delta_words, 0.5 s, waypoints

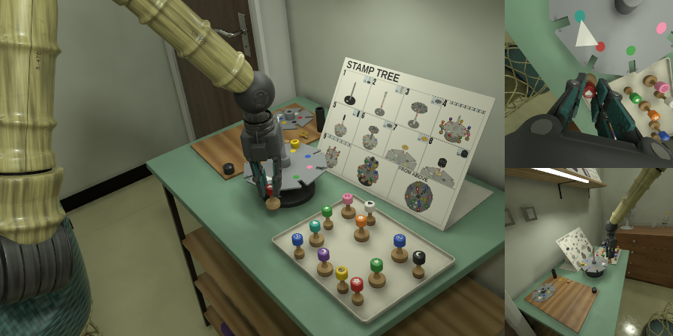R -61 659 948, 1 100 -1, 98 -1 -18, 20. Base. Camera 779, -8 54 84, 99 15 0

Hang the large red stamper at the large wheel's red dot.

R left 10 down 8 away 18 cw 2 close 20 B500500500
